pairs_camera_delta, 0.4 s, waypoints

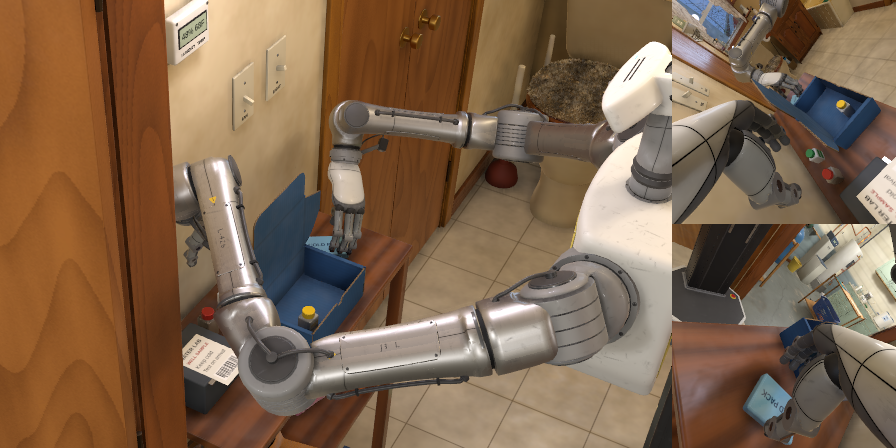R 11 19 2181, -25 79 56, 19 61 -77, 77, tips 11 4 134, 25 97 136, 6 97 135, -12 98 132. L -219 46 1819, -24 66 71, -61 47 -64, 54, tips 13 -16 134, 25 -86 135, 6 -86 135, -11 -87 131. Base. Camera 1426, 5 -78 -62

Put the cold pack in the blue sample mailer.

R: position x=-19 y=+18 z=+23 rotation rx=+3.0 ry=+0.9 rz=-3.9 grip=+1 thumb thumb_x=+0 thumb_y=+0 thumb_z=+0 index index_x=+0 index_y=+0 index_z=+0 middle middle_x=+0 middle_y=+0 middle_z=+0 ring ring_x=+0 ring_y=+0 ring_z=+0 | L: position x=-1 y=+0 z=+0 rotation rx=-0.1 ry=+0.0 rz=+0.0 grip=-1 thumb thumb_x=+0 thumb_y=+0 thumb_z=+0 middle middle_x=+0 middle_y=+0 middle_z=+0 ring ring_x=+0 ring_y=+0 ring_z=+0 | base forward=+0 left=+0 turn_left=+0.0
